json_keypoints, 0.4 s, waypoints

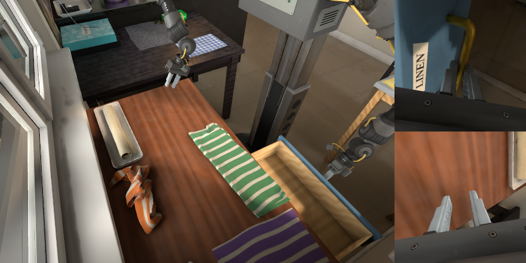R 445 -261 911, 53 0 -85, 85 -4 53, 30. L 55 469 702, 55 -4 -84, -84 5 -55, 12. Camera 783 602 1606, -32 -57 -76, -86 51 -1
{"right": {"points": [381.0, -260.8, 1012.5, 423.3, -260.0, 897.4, 465.9, -261.9, 924.0]}, "left": {"points": [-10.2, 473.2, 802.7, 42.2, 469.6, 693.6, 68.7, 468.1, 711.0]}}

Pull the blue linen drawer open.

{"right": {"points": [380.8, -260.6, 1012.7, 423.1, -259.9, 897.6, 465.7, -261.8, 924.2]}, "left": {"points": [-22.7, 474.4, 802.2, 31.3, 471.7, 694.2, 53.1, 470.2, 708.3]}}
